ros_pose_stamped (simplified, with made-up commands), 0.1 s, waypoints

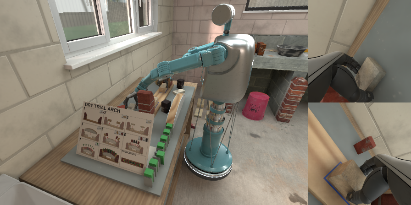R 529 -17 81, 5 -25 -97, 98 22 -1, 50, tips 16 12 124, 21 77 126, 4 78 126. L 608 385 40, -14 34 -93, -93 -37 0, 64, tips 16 -8 124, 21 -88 126, 4 -87 125. Base. Camera -131 1205 709, 46 -73 -50, -85 -52 -2
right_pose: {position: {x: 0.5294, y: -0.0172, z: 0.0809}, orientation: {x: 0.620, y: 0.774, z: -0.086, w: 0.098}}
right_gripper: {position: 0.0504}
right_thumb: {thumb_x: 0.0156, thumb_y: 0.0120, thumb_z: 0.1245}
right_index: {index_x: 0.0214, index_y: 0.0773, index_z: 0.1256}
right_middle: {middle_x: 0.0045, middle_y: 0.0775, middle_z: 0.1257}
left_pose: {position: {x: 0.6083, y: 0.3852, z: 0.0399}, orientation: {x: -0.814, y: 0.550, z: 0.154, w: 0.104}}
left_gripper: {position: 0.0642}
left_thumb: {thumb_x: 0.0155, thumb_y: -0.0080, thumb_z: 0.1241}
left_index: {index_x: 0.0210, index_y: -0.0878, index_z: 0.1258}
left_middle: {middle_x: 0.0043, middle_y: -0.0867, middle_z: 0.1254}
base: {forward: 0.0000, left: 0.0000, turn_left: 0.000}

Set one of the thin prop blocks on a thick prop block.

right_pose: {position: {x: 0.5298, y: -0.0165, z: 0.0779}, orientation: {x: 0.624, y: 0.771, z: -0.081, w: 0.100}}
right_gripper: {position: 0.0360}
right_thumb: {thumb_x: 0.0156, thumb_y: 0.0180, thumb_z: 0.1245}
right_index: {index_x: 0.0214, index_y: 0.0743, index_z: 0.1256}
right_middle: {middle_x: 0.0045, middle_y: 0.0755, middle_z: 0.1257}
left_pose: {position: {x: 0.6084, y: 0.3852, z: 0.0329}, orientation: {x: -0.812, y: 0.553, z: 0.152, w: 0.105}}
left_gripper: {position: 0.0468}
left_thumb: {thumb_x: 0.0154, thumb_y: -0.0147, thumb_z: 0.1241}
left_index: {index_x: 0.0210, index_y: -0.0778, index_z: 0.1258}
left_middle: {middle_x: 0.0043, middle_y: -0.0757, middle_z: 0.1253}
base: {forward: 0.0000, left: 0.0000, turn_left: -0.001}
